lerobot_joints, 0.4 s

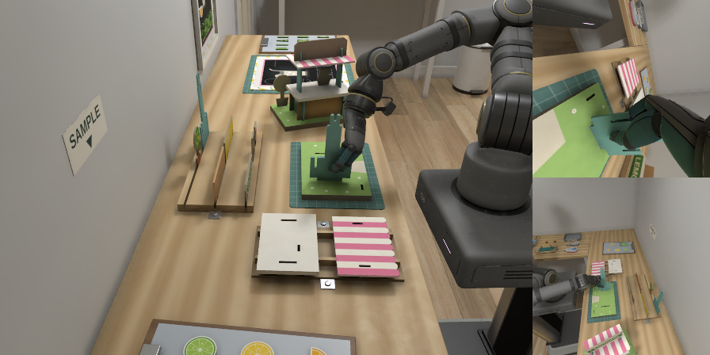R joints 114 64 100 138 -35 43 -89, 369 -40 877, 46 -7 -89, 5 100 -6, 0, tips 12 32 104, 18 44 105, 3 45 105. Torso joints 468. Base. Camera 516 774 1385, 0 -84 -55, -100 1 -1
{"j1.pos": 114.0, "j2.pos": 63.8, "j3.pos": 100.0, "j4.pos": 137.9, "j5.pos": -35.2, "j6.pos": 43.3, "j7.pos": -89.4, "grip.pos": 0, "thumb_x.pos": 12.2, "thumb_y.pos": 32.2, "thumb_z.pos": 104.1, "index_x.pos": 17.6, "index_y.pos": 43.8, "index_z.pos": 105.2, "middle_x.pos": 3.2, "middle_y.pos": 45.4, "middle_z.pos": 105.3, "t1.pos": 468.0, "forward.pos": 0.0, "left.pos": 0.0, "turn_left.pos": 0.0}

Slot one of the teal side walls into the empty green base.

{"j1.pos": 115.3, "j2.pos": 74.1, "j3.pos": 94.9, "j4.pos": 134.3, "j5.pos": -31.7, "j6.pos": 47.7, "j7.pos": -96.1, "grip.pos": 0, "thumb_x.pos": 13.9, "thumb_y.pos": 41.8, "thumb_z.pos": 101.0, "index_x.pos": 17.2, "index_y.pos": 37.4, "index_z.pos": 102.9, "middle_x.pos": 3.4, "middle_y.pos": 42.2, "middle_z.pos": 103.8, "t1.pos": 467.9, "forward.pos": -0.1, "left.pos": -0.1, "turn_left.pos": 0.0}
